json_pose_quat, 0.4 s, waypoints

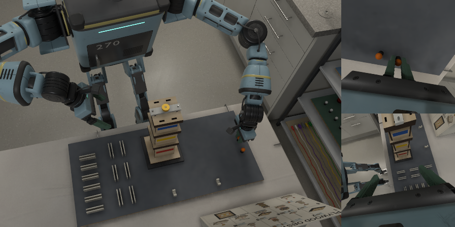R 394 -149 346, 8 56 -82, 99 -12 1, 110. L 536 391 49, 1 0 -100, -99 14 -1, 16. Base. Camera 984 -207 1250, -47 25 -84, 38 92 7
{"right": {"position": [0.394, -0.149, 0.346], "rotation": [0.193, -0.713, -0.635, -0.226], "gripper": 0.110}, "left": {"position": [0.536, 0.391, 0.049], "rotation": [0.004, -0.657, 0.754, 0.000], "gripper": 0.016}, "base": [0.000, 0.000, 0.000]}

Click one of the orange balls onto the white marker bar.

{"left": {"position": [0.516, 0.314, 0.176], "rotation": [0.003, -0.658, 0.753, 0.000], "gripper": 0.000}}
